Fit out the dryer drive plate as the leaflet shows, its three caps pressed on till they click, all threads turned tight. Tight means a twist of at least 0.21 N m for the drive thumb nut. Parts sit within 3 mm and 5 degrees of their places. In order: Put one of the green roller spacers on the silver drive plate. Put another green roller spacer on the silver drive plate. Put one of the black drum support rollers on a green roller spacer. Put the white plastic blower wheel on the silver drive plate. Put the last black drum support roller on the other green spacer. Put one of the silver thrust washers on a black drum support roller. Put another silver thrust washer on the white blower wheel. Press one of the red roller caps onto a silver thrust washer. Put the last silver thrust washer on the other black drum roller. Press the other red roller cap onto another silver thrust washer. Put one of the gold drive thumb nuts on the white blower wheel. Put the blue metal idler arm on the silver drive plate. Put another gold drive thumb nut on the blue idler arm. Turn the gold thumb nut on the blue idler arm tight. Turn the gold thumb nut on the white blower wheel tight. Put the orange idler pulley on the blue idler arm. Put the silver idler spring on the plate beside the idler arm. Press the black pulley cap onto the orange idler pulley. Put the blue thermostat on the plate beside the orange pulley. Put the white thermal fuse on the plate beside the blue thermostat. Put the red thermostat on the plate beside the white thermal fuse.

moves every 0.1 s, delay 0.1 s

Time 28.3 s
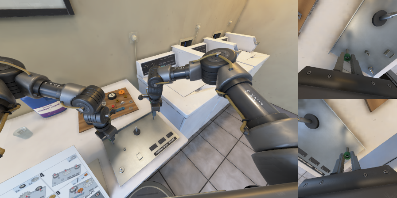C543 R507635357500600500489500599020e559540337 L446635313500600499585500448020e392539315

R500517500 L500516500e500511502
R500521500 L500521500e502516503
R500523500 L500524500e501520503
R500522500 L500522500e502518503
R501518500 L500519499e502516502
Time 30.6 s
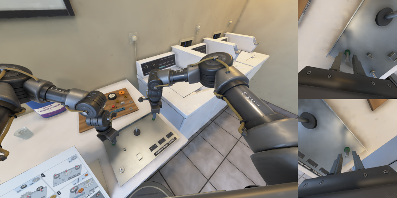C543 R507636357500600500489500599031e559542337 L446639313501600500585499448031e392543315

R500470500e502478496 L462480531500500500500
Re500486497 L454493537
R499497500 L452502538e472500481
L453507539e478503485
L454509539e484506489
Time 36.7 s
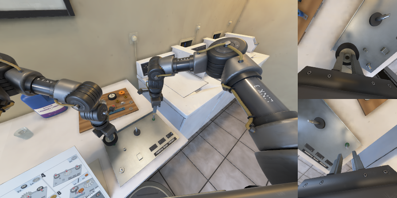C543 R507624357500600500489500599031e560532335 L446630313500600500585500448023e391535313

L500507499
L500512500
L500518501
L500520500e502514503
L500519500e504513503
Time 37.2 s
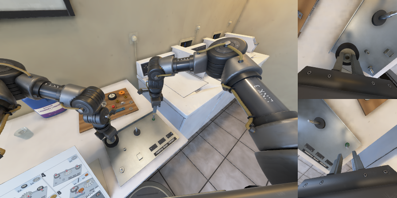C543 R507624357500600500489500599031e560533336 L446635313500600500585500448023e392540314

L500515500
L500510500
L500505500
hold
L500500500
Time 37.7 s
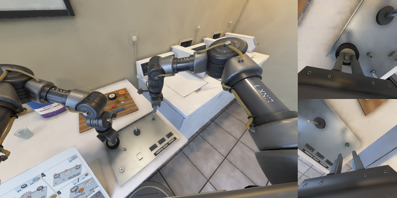C543 R507623357500600500489500599031e560532336 L446642313500600500585500448023e392545315

hold
hold
L500500500500499500510
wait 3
L500493500
L500480499
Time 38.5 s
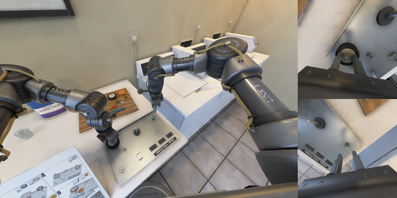C543 R507623357500600500489500599031e560532335 L446642313500600500586500449033e392545315

L491470504500500500508
L474467511
L456472519
L445480523
L440488525e457491465
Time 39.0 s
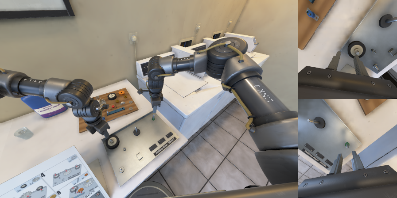C543 R507623357500600500489500599031e560532336 L434628318500600500586500449041e382535308

L439493526
L440494526
L440495527
L440497526
L440498526
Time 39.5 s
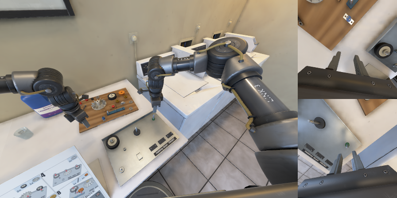C543 R507623357500600500489500599031e560532336 L404625331500600500586499449041e364534292

L440498526e490499488
L442497526501501501500e495497493
L450495522
L463496517501500501500
L478497510
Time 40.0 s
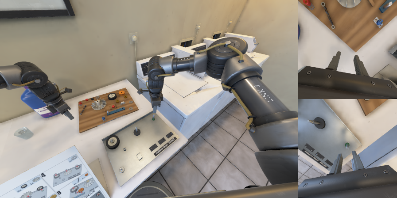C543 R507623357500600500489500599031e560532335 L377624342500600500586500448041e360534287

L490499505
hold
hold
hold
B504500496
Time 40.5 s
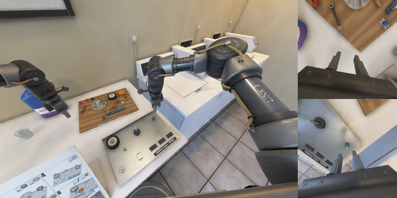C543 R507623357500600500489500599031e560532336 L372623344500600500586500448041e360534287

B516500484
B532499468
R502503505 L502502506 B544498455
L504503509 B549498451
R503503504 L503501505 B546498456
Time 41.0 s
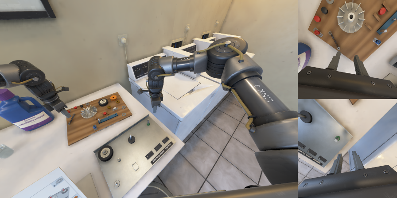C543 R507623357500600500489500599031e559532335 L373623345500600501586500448041e360534282

B533499468
B516500484
R498495490 L498496488
R498494487
R499495488
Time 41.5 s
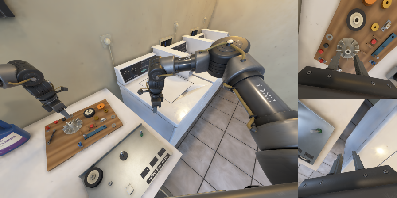C544 R507624352500600499489501599031e562532329 L373624340500600499586500449041e360534279

hold
hold
hold
hold
hold
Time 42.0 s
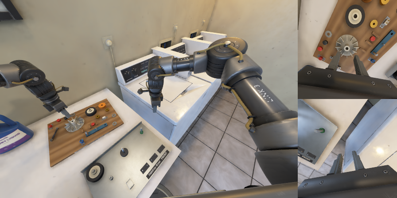C544 R507624356500600500489500599031e560532334 L372623344500600500586500448041e360534286

hold
hold
L501514498
L499530499
L498536497
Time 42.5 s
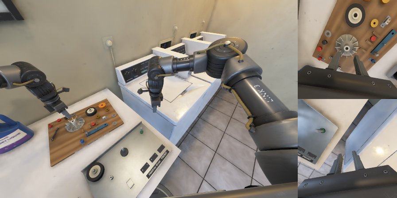C543 R507623357500600500489500599031e560532337 L372624344500600501586501448041e360535288

L498529495
L499516495500500500500
hold
L501500501
hold
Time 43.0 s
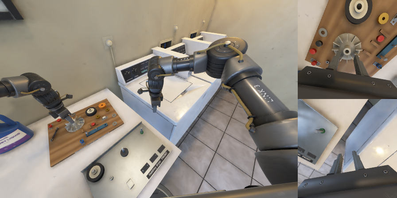C543 R507623357500600500489500599031e560532336 L372636342500600500586500449041e359541288

hold
hold
hold
L500499499
hold
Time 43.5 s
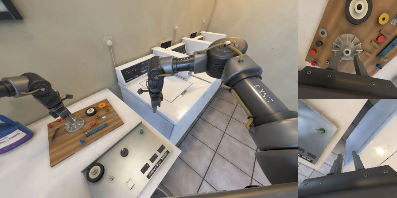C543 R507623357500600500489500599031e560532336 L372636342500600500586500448041e360541288

hold
hold
L500500504
L501500506
L501500506
hold
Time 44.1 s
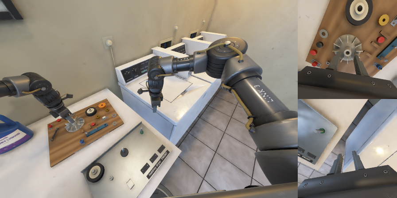C543 R507623357500600500489500599031e560532336 L372636343500600500586500448041e360542289

R500500500 L500500500
hold
hold
L501507500
L501514500
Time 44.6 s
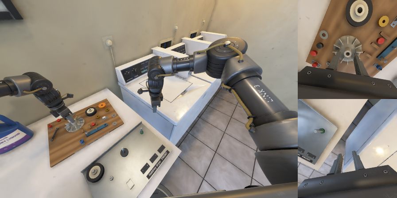C543 R507623357500600500489500599031e560532336 L372636344500600500586500448041e361542290

L501516499
L500513500500500499500
L500508499
hold
hold
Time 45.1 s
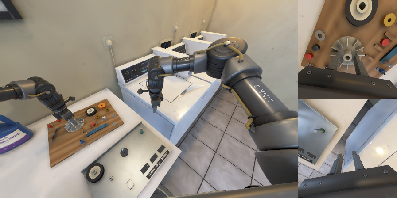C543 R507623357500600500489500599031e560532335 L372642344500600500586499449041e361545290

L501499501500500500474
hold
hold
hold
hold
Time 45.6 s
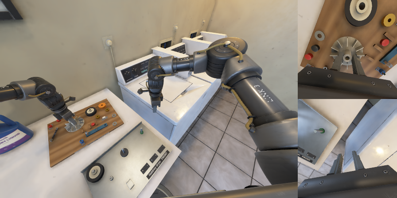C543 R507623357500600500489500599031e560532335 L372642344501600500586499449024e361545290

hold
hold
L500500499500500500490
hold
hold
hold
hold
L500500500
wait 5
L500501501
hold
hold
hold
L500494500
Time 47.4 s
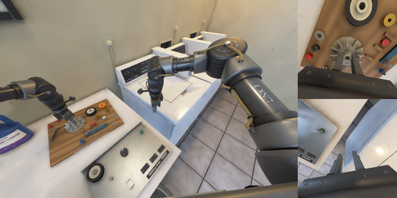C543 R507623357500600500489500599031e560532336 L372643344501600500586499449023e361545291

L503487499500501500500
L515476493500506500500
L529468485500512500500
L543467479500516500500e499475493
L551472474500518500500
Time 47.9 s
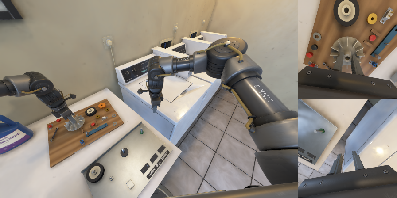C543 R507623357500600500489500599031e560532335 L380633341500600500580500440023e360540288

L555478472499519500500
L557481472499519500500
L557484472499518500500
L558485471500518500500
L559487471500519500500
